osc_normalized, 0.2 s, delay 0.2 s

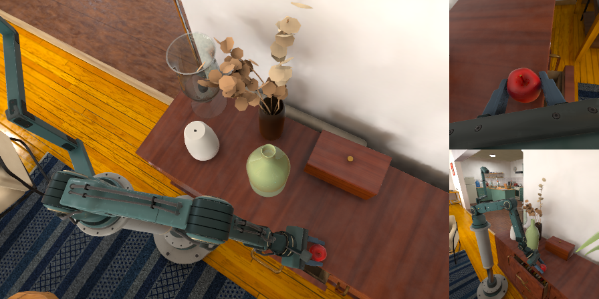R 457 -414 33, 58 -53 -62, -67 -74 0, 50. Camera 319 -332 964, 6 36 -93, 86 -49 -13

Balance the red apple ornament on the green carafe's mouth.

[-0.031, 0.127, 0.246, 0.031, -0.019, 0.091, 0.16]
